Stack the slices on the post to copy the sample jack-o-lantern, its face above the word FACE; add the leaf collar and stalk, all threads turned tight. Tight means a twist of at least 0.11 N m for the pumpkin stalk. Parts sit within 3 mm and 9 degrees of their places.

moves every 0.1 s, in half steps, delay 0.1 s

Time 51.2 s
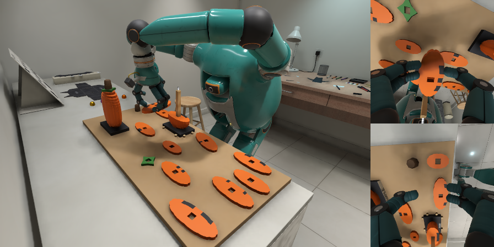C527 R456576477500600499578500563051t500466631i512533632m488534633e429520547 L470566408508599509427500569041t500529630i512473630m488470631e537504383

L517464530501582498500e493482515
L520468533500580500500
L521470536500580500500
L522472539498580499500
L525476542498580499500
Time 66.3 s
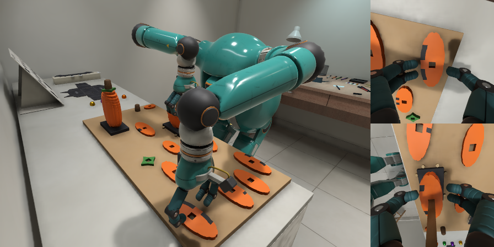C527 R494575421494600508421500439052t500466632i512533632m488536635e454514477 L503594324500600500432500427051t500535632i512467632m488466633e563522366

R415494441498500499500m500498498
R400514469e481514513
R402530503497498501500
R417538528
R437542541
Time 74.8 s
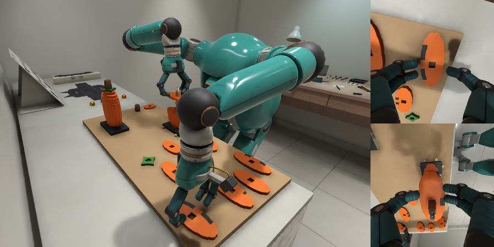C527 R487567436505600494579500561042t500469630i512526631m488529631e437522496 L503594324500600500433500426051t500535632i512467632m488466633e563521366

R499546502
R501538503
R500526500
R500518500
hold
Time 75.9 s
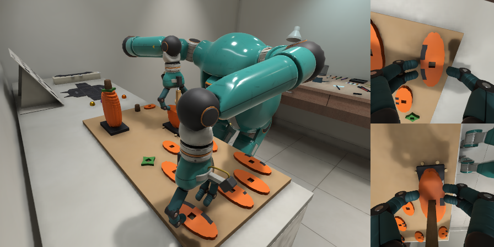C527 R487578436505600494579500561042t500468630i512526631m488528631e436527497 L503594324500600500433500426051t500535632i512467632m488466633e563521366

R498486504t500498504i500504500m500504500
R498476504
R516468485502504501500t500499502i500506502m500504502
R538470460502508501500t500500498
R564488433504512502500m500502501
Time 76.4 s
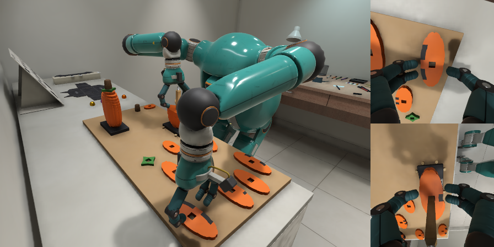C527 R489573435504600495580500560049t500466634i512531632m488533632e439524492 L503594324500600500433500426051t500535632i512467632m488466633e563521366

R578508417505516504500e575490405
R582522414505518504500e585496407
R577528419503518503500e585502420
R568532430501516503500e578508437
R559536439502514501500
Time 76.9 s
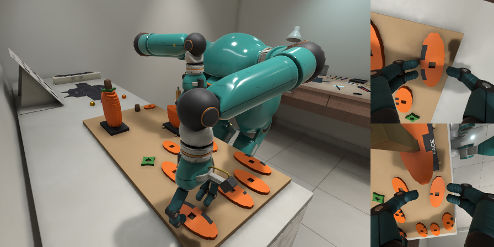C527 R509576413501600499588500547051t500466632i512534633m488534632e461523469 L503594324500600500433500426051t500535632i512467632m488466633e563521366

R540544457502512501500
R523550473499508502500 L500500500
R510548487500506500500
R504540495500504500500
R503530499
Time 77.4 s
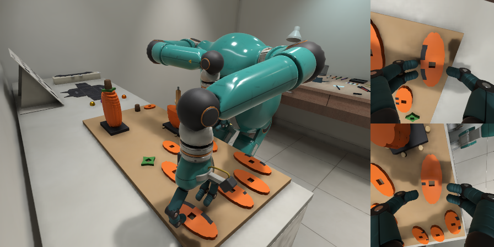C527 R517587405500600501592500539051t500466632i512534633m488534632e470529463 L503594324500600500433500426051t500535632i512467632m488466633e563521366

R502520501
R500508500
hold
hold
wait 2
R497510501
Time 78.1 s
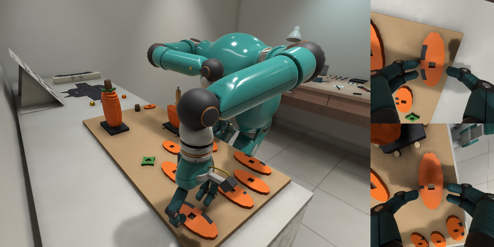C527 R518592405500600500592500539051t500466632i512534633m488534632e470532462 L503594324500600500433500426051t500535632i512467632m488466633e563521366

R497520501
R496522500500502500500
R496518500
R497514501
R499512502
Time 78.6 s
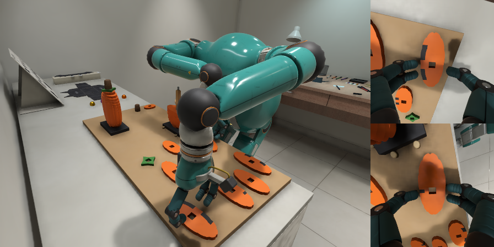C527 R517596405500600500593500538051t500466632i512534633m488534632e469534463 L503594324500600500433500426051t500535632i512467632m488466633e563521366

hold
hold
hold
Rt500505498i500495498m500494498
hold
hold
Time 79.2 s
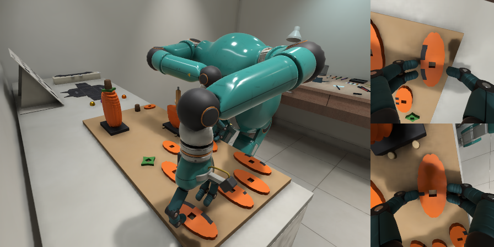C527 R517597405500600500593500538049t500467631i512533632m488533632e469535463 L503594324500600500433500426051t500535632i512467632m488466633e563521366

Rt500499500i500500501m500500501
Rt500501500i500499500m500499500
hold
Rt500502499i500498499m500498499
hold
Rt500504498i500496498m500496498
R500500500i500496499m500496499
R500496500
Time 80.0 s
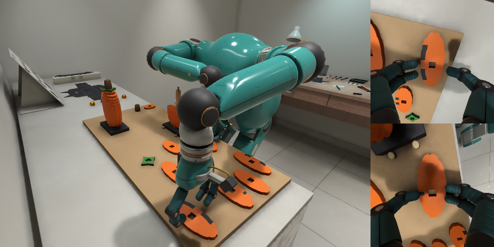C527 R517597405500600500593500538045t500469630i512530631m488530630e469535463 L503594324500600500433500426051t500535632i512467632m488466633e563521366

R500492500t500505499
R501488498
R501484498e499484502
R500478500500504500500t500506498i500496499m500495499
R497466501500512500500t500507497i500495498m500494498
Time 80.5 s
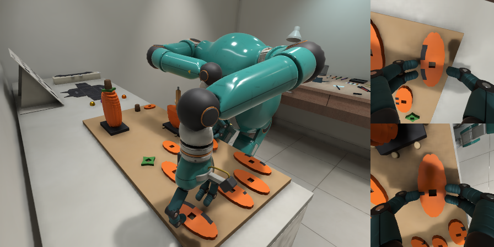C527 R517593405500600500593500537044t500469630i512530631m488530631e469532463 L503594324500600500433500426051t500535632i512467632m488466633e563521366

R496456505500526500500
R489450510500546500500
R483446517500562500500t500508497i500493498m500493498
R480446519500572500500e479460517
R483446518501578498500e481458518
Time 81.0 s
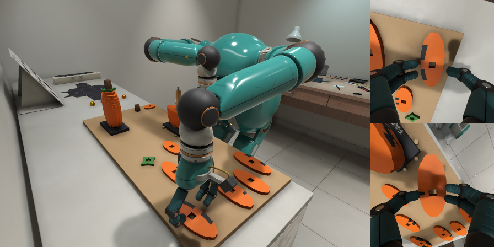C527 R513580408500600500600500492044t500469630i512530631m488530631e465524466 L503594324500600500433500426051t500535632i512467632m488466633e563521366

R483446517501580498500
R483448517500580500500
R483452518502580501500
R483452517500580500500e488464516
R483452517501582498500e488460521
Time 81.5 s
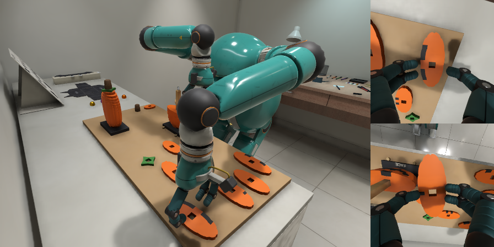C527 R509566413500600500567500426044t500469630i512530631m488530631e461514471 L503594324500600500433500426051t500535632i512467632m488466633e563521366

R482454516501582498500e491460520
R482456516502582501500
R483452518502580501500
R483450518500580500500
R477456522500582500500e488458532
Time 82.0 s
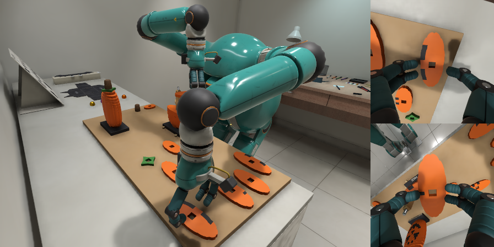C527 R505554418500600500505500400044t500469630i512530631m488530631e459506475 L503594324500600500433500426051t500535632i512467632m488466633e563521366

R472458527500580500500
R470468530500576500500
R466492535501572498500
R465508537501562498500
R467516533500550500500
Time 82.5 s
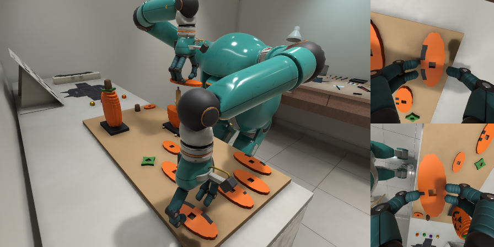C527 R496548427500600500435500424044t500469630i512530631m488530631e452498487 L503594324500600500433500426051t500535632i512467632m488466633e563521366

R474516528502534501500
R482516520502518501500
R488512512500508500500e490496517
R493504506e496496509
hold
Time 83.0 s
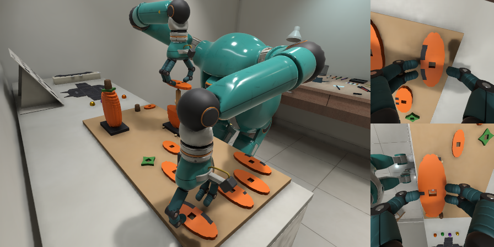C527 R491551432500600500422500437044t500469630i512530631m488530631e448497493 L503594324500600500433500426051t500535632i512467632m488466633e563521366

hold
hold
R501506498 L499514502500502500500
R501514498 L497526503
R500520500 L497528501500502500500
R502520501 L498522499
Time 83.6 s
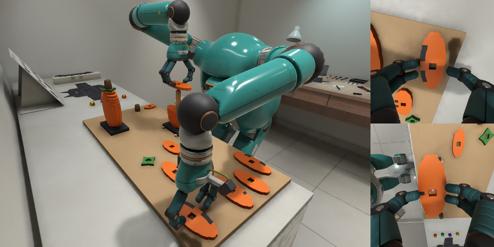C527 R491553431500600500422500437044t500469630i512530631m488530631e447499492 L502598325500600500432500427051t500535632i512467632m488466633e562523366

R502520501
R500518500
R500524500
R502534501 L500500500
R500548500
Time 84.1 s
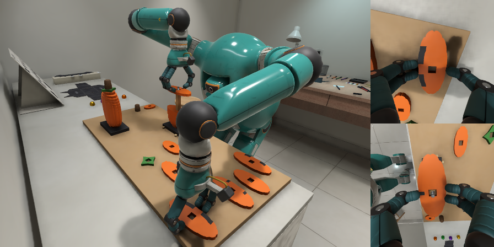C527 R491559431500600500422500437044t500469630i512530631m488530631e446502491 L502600325500600500432500427051t500535632i512467632m488466633e562524366

R499558502
R502556501e494522495
R502550501e495518496
R502538501
R499526502
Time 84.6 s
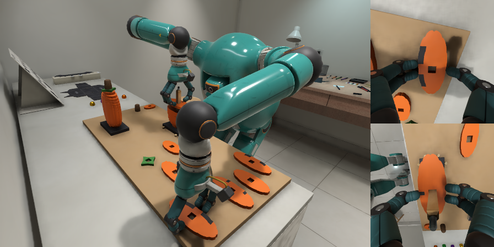C527 R491573431500600500422500437044t500469630i512530631m488530631e445508489 L502600325500600500432500427051t500535632i512467632m488466633e562524366

R500512500
hold
hold
R502502501t500507497i500495498m500494498 Lt500496497i500504498m500504498
Rt500502499i500498499m500498499 Lt500495497i500505498m500505498
Rt500499500i500501500m500501500
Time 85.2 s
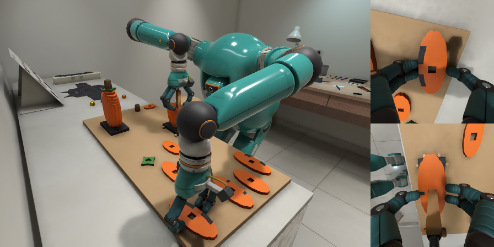C527 R491576431500600500422500437044t500469630i512530631m488531631e445509489 L502600325500600500432500427046t500532630i512469631m488469631e562524366

R501498503t500497500i500502500m500502501 Lt500501501i500499500m500499500
R500488504501498498500t500496501i500504503m500504503 Lt500499501i500501500m500501500
R493476510500494500500
R478472527500486500500t500497502i500501502m500501501 Lt500497499i500503499m500503499
R465474548500474500500t500499501 Lt500497498
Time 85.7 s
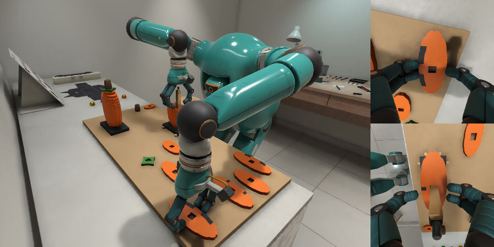C527 R490572433500600500425500434052t500466631i512534633m488534633e444508491 L502599324500600500432500427046t500532630i512469631m488469631e562524366

R450482569500456500500i500499499 L500500500
R437494588500440500500e452506599 L500498500t500496498i500504499m500504499
R432506594500430500500e454516609 L500494500t500496499
R433516592502426501500e462520610 L499490502
R436522591502424501500 L500486500t500495499m500504499
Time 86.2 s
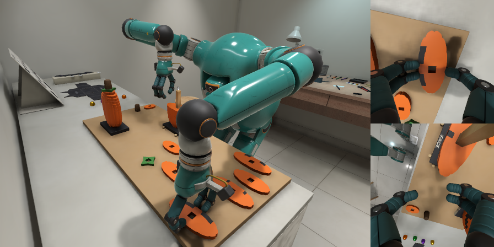C527 R475570455500600499466499406051t500465632i512533633m488534633e433509513 L502599325500600500432500427044t500531629i512470630m488470630e562524366

R436526590502424501500 L500482500
R436534590502424501500 L498470508t500494498i500505499m500505499
R437542588502424501500 L497460521
R445546580500434500500 L496450542500502500500t500493498i500506499m500506499
R453548569500446500500 L493442563e524454505
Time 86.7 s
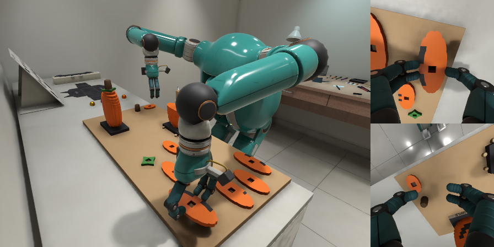C527 R458580479500600500534500406051t500465632i512533633m488534633e429516545 L502591328500600500432500427044t500531630i512470631m488470631e564520366

R466546550502460501500e513508557 L492438584500504500500t500491497i500507498m500507498
R478544534502474501500 L491436601
R487536518500486500500 L489436609503504499500
R495526506 L487440613503504499500
R497512501 L486444617501506498500
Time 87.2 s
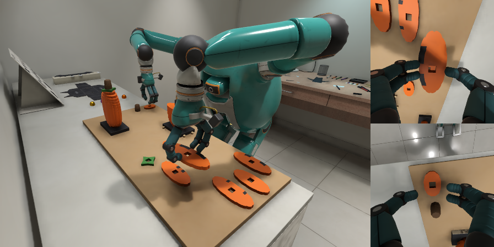C527 R451592489501600500558500419051t500465632i512533633m488534633e432520560 L499572356500600499429499430044t500531630i512470631m488470631e573506368

L487448618501506498500
L487450619503506499500e488464516
L486452621502506501500
L486456621
L487460624503504499500
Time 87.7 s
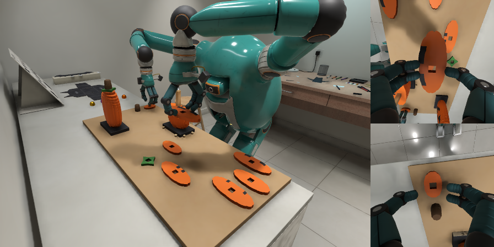C527 R451592489500600500558500419051t500465632i512533633m488534633e432520560 L496559389499600499426499433044t500531630i512470631m488470631e569497373

L487464624503506499500
L488468622e452464533
L486478615500504500500e450464536
L489488605e450470536
L492498584503502499500e458482529
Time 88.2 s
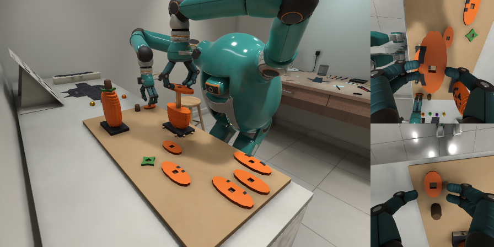C527 R451592489500600500558500419051t500465632i512533633m488534633e432520560 L493552418500600499423499436044t500531630i512470631m488470631e559489380

L491504566e467488524
L495508544502502501500
L498508528
L499504513
hold
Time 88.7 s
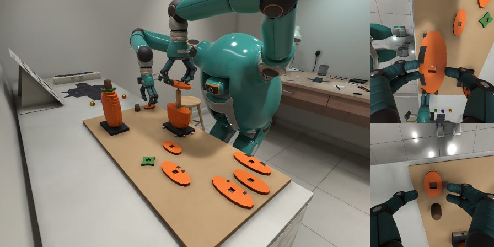C527 R451592489500600500558500419051t500465632i512533633m488534633e432521560 L492553431500600500422500437044t500531630i512470631m488470631e550486386

hold
L500506500
L500514500
L501520498
L501520498
L500520500
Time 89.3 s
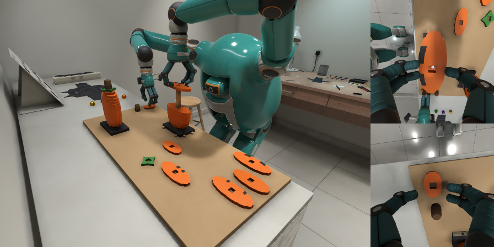C527 R451592489500600500558500419051t500465632i512533633m488534633e432521560 L492556431500600500422500437044t500531630i512470631m488470631e549488385

L500518500
L500522500
L500532500
L500544500
L500550500
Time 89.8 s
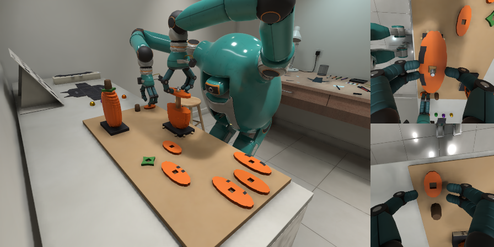C527 R451592489500600500558500419051t500465632i512533633m488534633e432521560 L492563431500600500422500437044t500531630i512470631m488470631e547491384

L500550500
L498544499
L500534500
L500522500e492502503
L500510500
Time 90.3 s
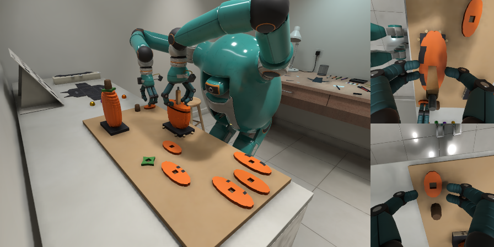C527 R451592489500600500558500419051t500465632i512533633m488534633e432520560 L492575431500600500422500437044t500531630i512470631m488470631e544495383

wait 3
R500500500 L500504500t500493498i500505499m500506498
Lt500498499i500502499m500502499
Lt500501500i500499500m500499500
L501500498t500502500i500497500m500497500
L504490495t500504501i500496502m500496502
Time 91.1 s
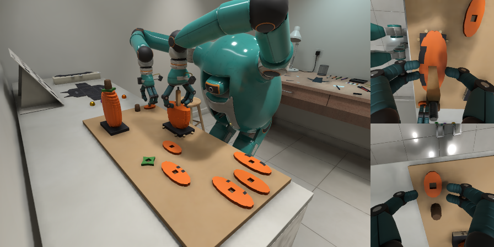C527 R451592489500600500558500419051t500465632i512533633m488534633e432520560 L492575431500600500422500437044t500532630i512470630m488470630e544494383

L512480488t500504502
L530482472t500502502
L550494453t500500501
L569510433
L582522419
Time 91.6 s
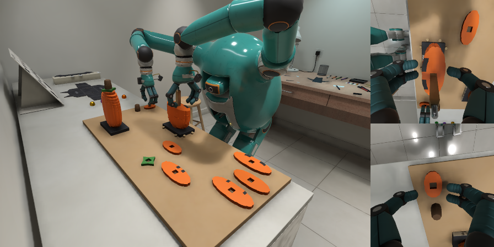C527 R451592489500600500558500419051t500465632i512533633m488534633e432520560 L498572425499600500422500437051t500535632i512467632m488467632e553494379

L590526414e621526463
L593528413e629528474
L594528411
L591528412
L589528418
